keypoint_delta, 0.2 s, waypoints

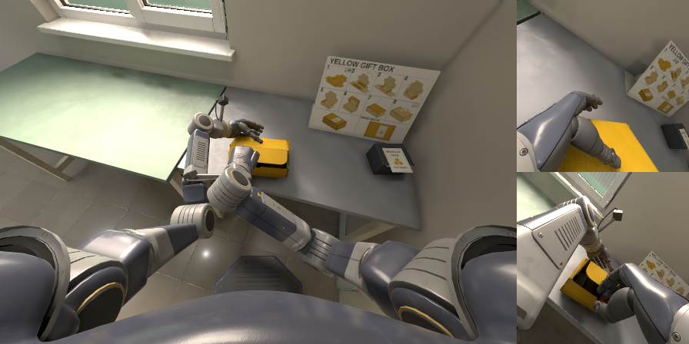R -53 492 324, 3 96 27, 10 -27 96, 13, tips 15 32 124, 21 61 126, 4 58 124, -12 62 122, -28 64 110. L 9 533 507, 90 38 -19, -3 -39 -92, 96, tips 13 12 123, 21 -106 124, 4 -106 126, -13 -107 122, -28 -105 102. Base. Head 0 58. Camera 646, 0 85 53, 100 0 0

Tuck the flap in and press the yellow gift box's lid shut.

R500532487501495529502483534t500500500m500504502r500500500l500499500 L500501499501500500501500500t499501500i500500500m500500500r500500500l498498498 B500500500
